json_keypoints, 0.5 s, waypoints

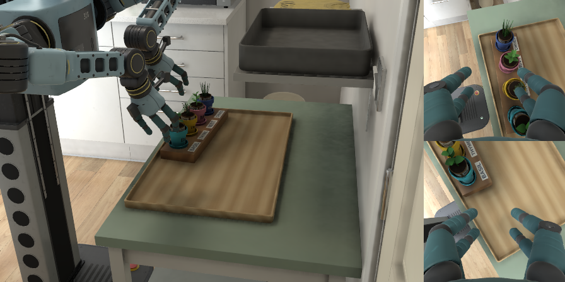R 376 -127 160, 21 36 -91, 87 -50 0, 50, tips 19 -33 131, 19 33 131, -19 33 131, -19 -33 131. L 323 135 182, 16 58 -80, 97 -26 1, 69, tips 18 43 131, 19 -43 131, -19 -43 131, -19 43 131. Base. Camera 768 -1251 712, -20 87 -45, 98 22 -2
{"right": {"points": [350.5, -171.0, 269.0, 345.6, -110.0, 160.1, 406.0, -144.9, 160.2], "thumb": [18.8, -32.9, 130.9], "index": [18.6, 33.0, 130.9], "middle": [-18.6, 33.2, 131.1], "ring": [-18.6, -33.0, 131.1]}, "left": {"points": [303.8, 65.7, 277.7, 365.8, 123.7, 181.8, 279.6, 146.5, 181.4], "thumb": [18.1, 42.7, 131.3], "index": [18.6, -42.6, 131.4], "middle": [-18.6, -43.1, 131.0], "ring": [-18.6, 43.0, 131.1]}, "base": [0.0, 0.0, 0.000]}

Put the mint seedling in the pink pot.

{"right": {"points": [350.7, -170.9, 268.9, 345.7, -109.7, 160.0, 406.3, -144.8, 160.1], "thumb": [18.8, -33.1, 131.0], "index": [18.6, 32.8, 130.9], "ring": [-18.6, -32.8, 131.2]}, "left": {"points": [237.0, 43.7, 277.6, 297.7, 99.1, 179.4, 210.8, 121.3, 179.1], "thumb": [18.1, 42.9, 131.3], "index": [18.6, -42.4, 131.5], "middle": [-18.6, -43.2, 130.8], "ring": [-18.6, 43.0, 130.9]}, "base": [0.0, 0.2, 0.000]}
